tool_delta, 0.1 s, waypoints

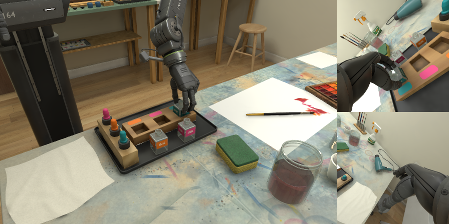R -251 94 352, 0 100 0, 63 0 -77, 81, tips 13 -10 103, 18 89 104, 3 90 105, -11 90 102, -24 88 86. L 35 379 573, 0 100 0, -54 0 84, 36, tips 12 -14 105, 20 -63 105, 5 -63 105, -9 -35 47, -18 -35 43. Base. Camera 442, 0 57 82, 100 1 0

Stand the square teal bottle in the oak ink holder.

R501500500500500500500 L499500490500500499508t500505500i500495500m500495500r500501503l500501501 B500500500
